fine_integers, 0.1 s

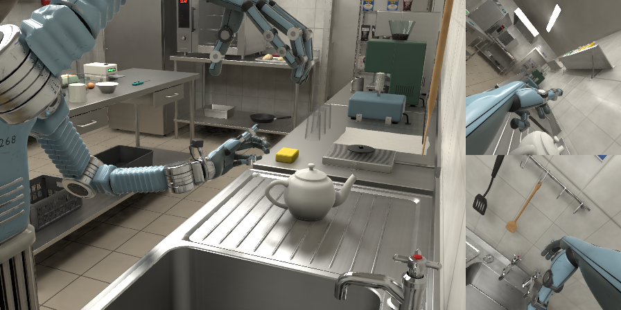R 596 58 1363, 0 0 -100, 100 0 0, 108, tips 16 23 126, 25 155 127, 7 155 127, -11 156 122, -28 156 103. L 446 561 1080, 98 18 0, 18 -97 -14, 0, tips 77 -99 100, 25 -103 127, 7 -103 127, -9 -59 63, -39 -158 101. Camera 831 -617 1456, -35 88 -30, 93 38 2
59553,5759,136268,22177,22224,-21,10800,1609,2282,12634,2491,15525,12731,654,15510,12730,-1140,15581,12246,-2803,15588,10298,44596,56083,108010,-20715,-449,-20437,0,7675,-9902,10009,2468,-10347,12730,676,-10298,12694,-941,-5865,6267,-3949,-15766,10144

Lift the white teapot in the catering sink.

59553,5772,136259,22176,22224,-17,10800,1608,2282,12634,2492,15526,12730,655,15507,12731,-1141,15580,12247,-2804,15589,10297,42434,56101,103489,-21520,-2465,-19432,0,7670,-9903,10015,2466,-10343,12725,677,-10313,12679,-939,-5874,6268,-4001,-15743,10180
